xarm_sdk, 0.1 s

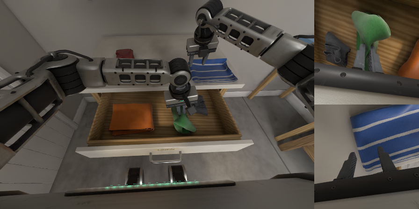R 580 -220 865, 20 -16 -97, -4 -99 15, 48. L 364 -121 780, -1 -22 -98, 0 98 -22, 9. Base. Head -3 54. Camera 113 -4 1187, 58 -3 -81, -5 -100 0
right.set_servo_cartesian([580.4, -220.1, 865.4, 170.9, -12.0, -0.3])
right.set_gripper_position(368)
left.set_servo_cartesian([363.5, -121.0, 780.3, -167.6, -0.3, 179.8])
left.set_gripper_position(67)
base.move(0.0, 0.0, 0.0)
head.move(-2.9, 54.4)

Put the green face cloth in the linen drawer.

left.set_servo_cartesian([364.1, -111.7, 770.4, -165.0, -0.2, 179.8])
left.set_gripper_position(38)
base.move(0.1, 0.0, 0.0)
head.move(-3.0, 54.4)
